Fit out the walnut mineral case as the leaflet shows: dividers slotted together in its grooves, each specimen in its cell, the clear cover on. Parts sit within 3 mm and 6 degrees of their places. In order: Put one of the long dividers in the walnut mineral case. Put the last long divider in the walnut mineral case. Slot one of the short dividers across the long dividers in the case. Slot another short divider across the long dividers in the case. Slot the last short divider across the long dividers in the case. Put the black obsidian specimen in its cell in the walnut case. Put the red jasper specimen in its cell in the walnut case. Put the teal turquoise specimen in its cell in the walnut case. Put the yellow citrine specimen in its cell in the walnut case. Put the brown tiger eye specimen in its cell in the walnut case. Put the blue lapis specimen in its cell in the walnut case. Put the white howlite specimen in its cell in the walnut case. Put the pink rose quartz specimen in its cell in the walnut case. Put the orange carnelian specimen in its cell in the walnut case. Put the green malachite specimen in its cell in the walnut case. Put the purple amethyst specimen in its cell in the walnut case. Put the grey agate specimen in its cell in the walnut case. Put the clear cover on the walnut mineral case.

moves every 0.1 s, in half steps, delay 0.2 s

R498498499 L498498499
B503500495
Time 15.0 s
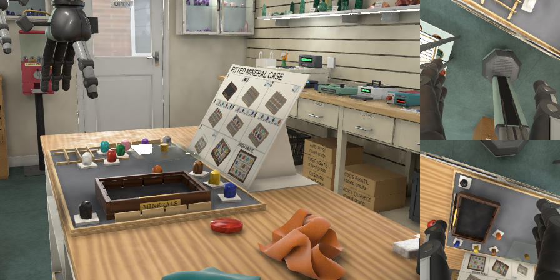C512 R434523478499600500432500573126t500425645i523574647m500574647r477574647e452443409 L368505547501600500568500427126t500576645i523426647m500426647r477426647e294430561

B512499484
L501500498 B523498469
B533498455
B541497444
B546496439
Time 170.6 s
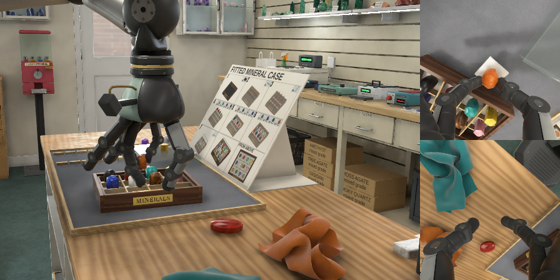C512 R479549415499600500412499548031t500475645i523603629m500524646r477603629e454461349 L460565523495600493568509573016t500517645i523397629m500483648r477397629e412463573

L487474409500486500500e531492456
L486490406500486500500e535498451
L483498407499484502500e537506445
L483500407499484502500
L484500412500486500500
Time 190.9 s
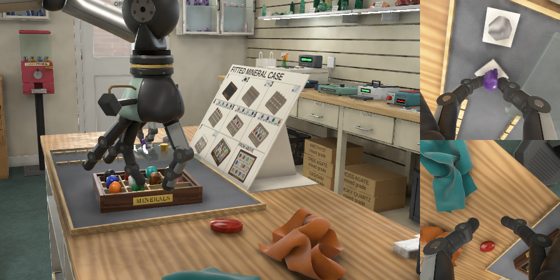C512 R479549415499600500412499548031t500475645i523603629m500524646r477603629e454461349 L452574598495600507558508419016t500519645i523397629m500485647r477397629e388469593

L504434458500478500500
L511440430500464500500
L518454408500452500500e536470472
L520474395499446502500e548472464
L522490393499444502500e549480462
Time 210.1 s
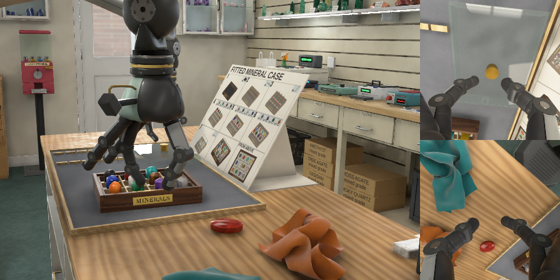C512 R479549415499600500412499548031t500475645i523603629m500524646r477603629e454461349 L469564567498600498592502539032t500526645i523397629m500476647r477397629e403461581

hold
L497500500t500501500m500499500
L497506500500502500500t500502500m500498500
L498514499
L498520499
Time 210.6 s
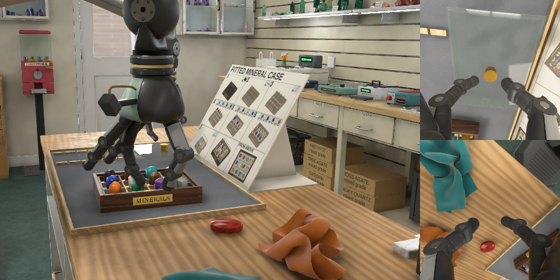C512 R479549415499600500412499548031t500475645i523603629m500524646r477603629e454461349 L470564567498600498592502539032t500526645i523397629m500476647r477397629e403461581

L498520499
L497516500
L497512500
L497506500
hold
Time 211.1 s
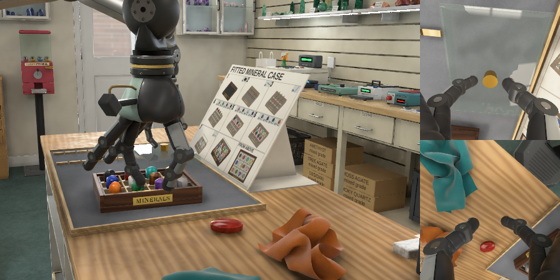C512 R479549415499600500412499548031t500475645i523603629m500524646r477603629e454461349 L470570567498600499592502538035t500527645i523397629m500474647r477397629e404464581

hold
Lt500498500m500503500
Lt500495500m500506500
hold
Lt500495500m500506500
Lt500495500m500506500
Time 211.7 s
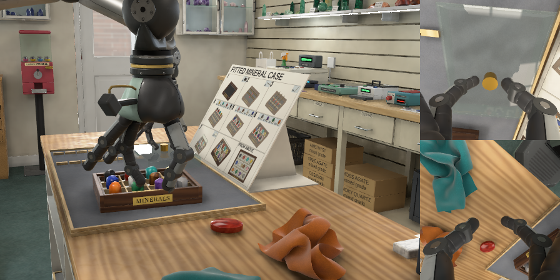C512 R479549415499600500412499548031t500475645i523603629m500524646r477603629e454461349 L470570567498600499592502538026t500524645i523397629m500479647r477397629e404465581

Lt500495500m500506500
Lt500495500m500503499
Lt500499500m500503499
Lt500488495i500503502m500520491r500503503
Lt500477489i500506505m500536480r500506505
Lt500470483i500506505m500545469r500506505
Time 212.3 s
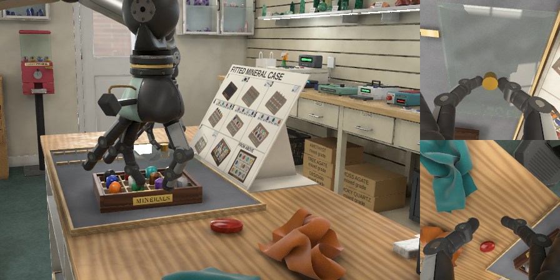C512 R479549415499600500412499548031t500475645i523603629m500524646r477603629e454461349 L470570567498600498592502538019t500520645i523398629m500483647r477397629e404465581

Li500506505m500544470r500506505
Li500506505r500506505
Li500507505r500506505
Li500507504r500507505
L497496500i500507504r500504503
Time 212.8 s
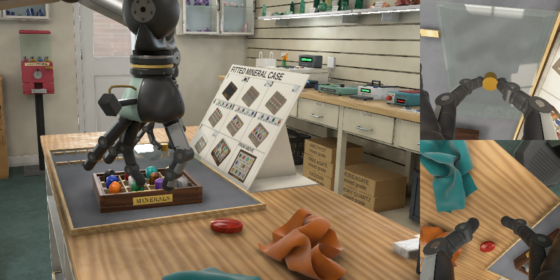C512 R479549415499600500412499548031t500475645i523603629m500524646r477603629e454461349 L470570567498600498592503538015t500517644i523406636m500485646r477406636e404465581

L497482500i500507504
L497466498500498500500i500507504r500501501
L496446482500490500500t500472485i500507504
L495432461500478500500
L494432435501462498500
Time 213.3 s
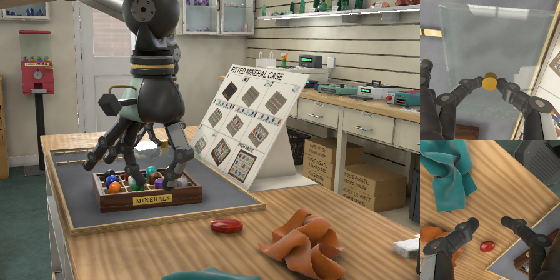C512 R479549415499600500412499548031t500475645i523603629m500524646r477603629e454461349 L470566566498600498592503540015t500517644i523417643m500485646r477411640e403461581

L493446414503450500500
L493468404502444501500e525490474
L494486400502440501500e530482465
L493496401502440501500e535490461
L493498401500442500500e536502462
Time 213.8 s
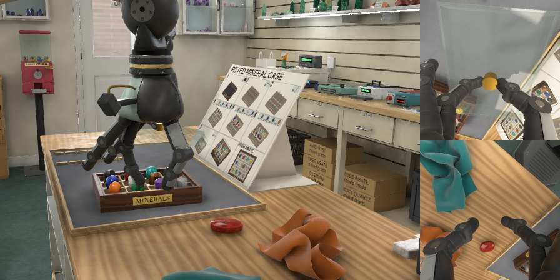C512 R479549415499600500412499548031t500475645i523603629m500524646r477603629e454461349 L468552545499600499567502574015t500517644i523421645m500485646r477411640e406456576

L491498400500442500500e537494455
L490500401502440501500e540496448
L492500403502440501500e540504448
L493502404500442500500e538498441
L493504407500442500500e536500440
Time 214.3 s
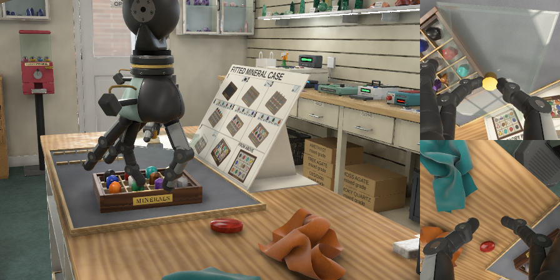C512 R479550414499600500412499548031t500475645i523603629m500524646r477603629e454461349 L467552515498600500511501599015t500517644i523421645m500485646r477411640e416455563

L493504414500446500500e534512446
L493502434500460500500e526512457
L495500461500476500500e514502468
L497500485500488500500e506496482
L497498498
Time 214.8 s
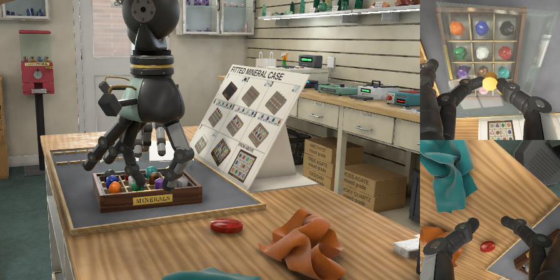C512 R479550414499600500412499548031t500475645i523603629m500524646r477603629e454461350 L465554495498600500472500596015t500517644i523421645m500485646r477411640e424456550

hold
hold
L498512499496502499500
L498528499493502500500
L499530502
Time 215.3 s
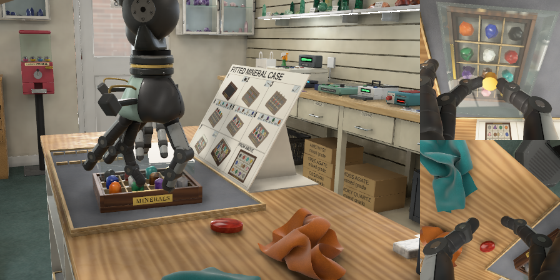C512 R479549415499600500412499548031t500475645i523603629m500524646r477603629e454461350 L465554494498600499469500595015t500517644i523421645m500485646r477411640e424456550

L499524502
L501512498
L502504497
L501500498497500498500
L497502500496500495500
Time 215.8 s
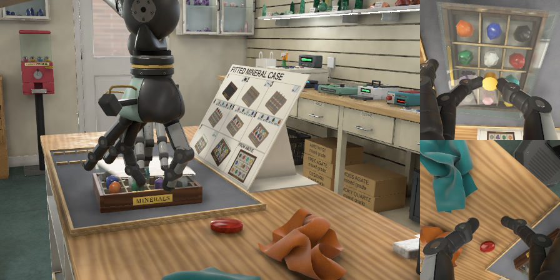C512 R479550414499600500412499548031t500475645i523603629m500524646r477603629e454461349 L466561493498600496469503595015t500517644i523421645m500485646r477411640e425460550

L496504502496500495500
L493506502496500495500
L493504502
L493500502
hold
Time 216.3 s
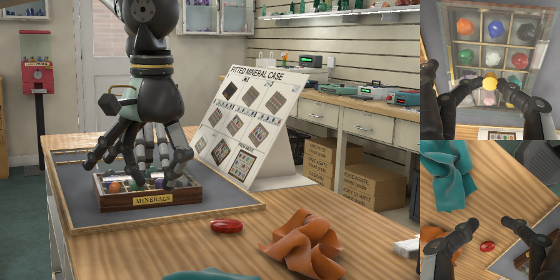C512 R479549415499600500412499548031t500475645i523603629m500524646r477603629e454461349 L466563493501600494469507595015t500517644i523421645m500485646r477411640e424462554

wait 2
Lt500485494m500525488
Lt500501500m500501500
Lm500500501
Lm500500499
Lt500500499m500500499
Lt500501500m500500499
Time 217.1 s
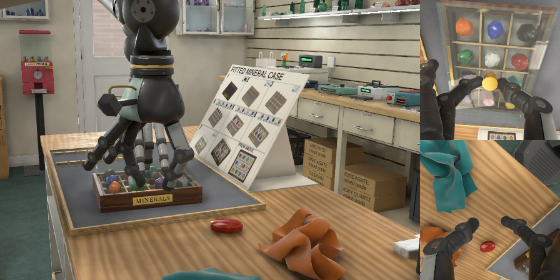C512 R479549414499600500412499548031t500475645i523603629m500524646r477603629e454461349 L466563493501600494469507595020t500520644i523421645m500482647r477411640e424462554

Lt500505500i500498499m500496500r500499499
Lt500508501i500488493m500493500r500493495
Li500486492r500490492
Lt500503501i500487491m500497500
L499490502i500488491r500493494
L499476502t500499500i500490492r500492493
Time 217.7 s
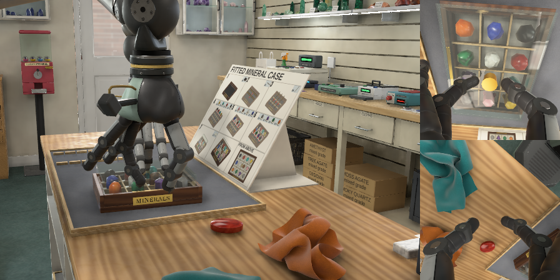C512 R479549414499600500412499548031t500475645i523603629m500524646r477603629e454461349 L466563493501600494469507595033t500526645i523408638m500475647r477405636e424462554

L495456506
L488438519i500496497r500496496
L481428541r500496496e466454534
L469426570r500497498e449452554
L461428586r500498498e436456564
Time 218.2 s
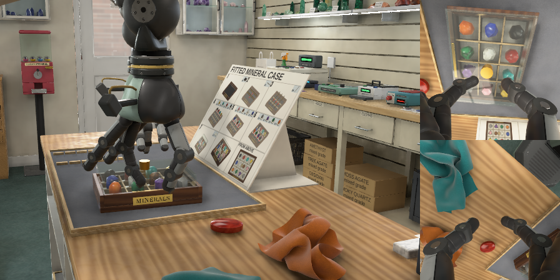C512 R479550414499600500412499548031t500475645i523603629m500524646r477603629e454461349 L464550498502600494469507595033t500526645i523397629m500475647r477401633e419454559

L457432598r500496496e423452564
L456448600r500498498e422454556
L457468598e425472556
L457486598e430494555
L457496598e431508553
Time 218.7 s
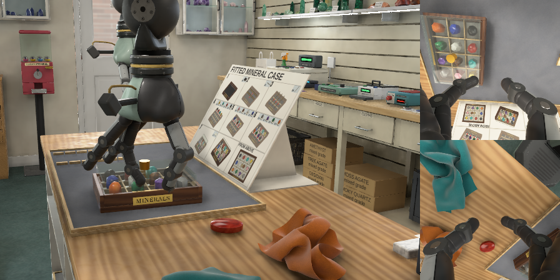C512 R479549415499600500412499548031t500475645i523603629m500524646r477603629e454461349 L454535524502600494469507595032t500526645i523397629m500475647r477398629e397442577

L458498597e433512547
L460500595e436512541
L466498580e446510531
L474498553
L486500527
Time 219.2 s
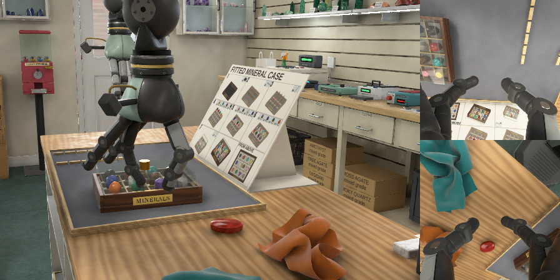C512 R479549415499600500412499548031t500475645i523603629m500524646r477603629e454461349 L444534550502600494469507595032t500526645i523397629m500475647r477398629e378445590

L495500509
hold
hold
hold
hold
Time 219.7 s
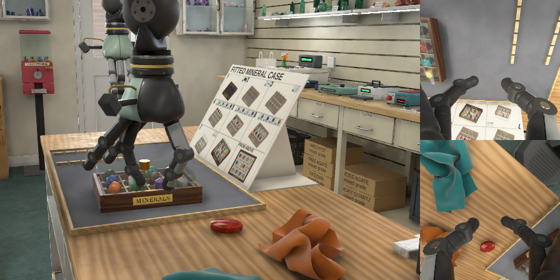C512 R479549415499600500412499548031t500475645i523603629m500524646r477603629e454461349 L442534554502600494469506595032t500526645i523397629m500475647r477398629e376446591

hold
hold
hold
hold
hold
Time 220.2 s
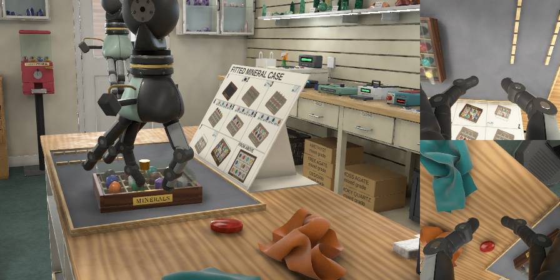C512 R479549415499600500412499548031t500475645i523603629m500524646r477603629e454461349 L442534554502600494469506595032t500526645i523397629m500475647r477398629e376446591

hold
hold
hold
hold
hold
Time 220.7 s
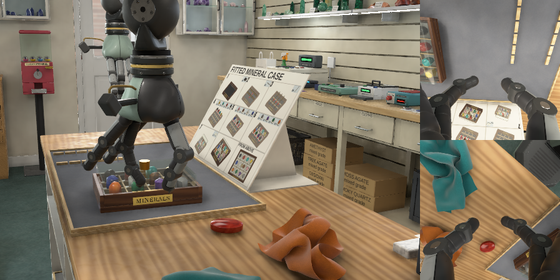C512 R479549415499600500412499548031t500475645i523603629m500524646r477603629e454461349 L442534554502600494469506595032t500526645i523397629m500475647r477398629e376446591

done
